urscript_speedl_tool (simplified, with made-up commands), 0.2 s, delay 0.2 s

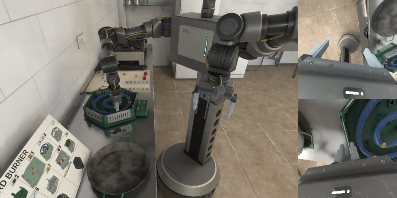R -204 661 917, 0 100 0, -43 0 90, 18. L 226 406 547, 0 100 0, -88 0 47, 110. Base. Camera 790, -1 54 84, 100 1 0

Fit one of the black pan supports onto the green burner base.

right: speedl(in_tool([0.000, 0.000, 0.000, 0.00, 0.00, 0.00]), a=5)
right: rq_move(212)
left: speedl(in_tool([0.000, 0.000, 0.000, 0.00, 0.00, 0.00]), a=5)
left: rq_move(0)
set_base([0.000, 0.000, 0.02])
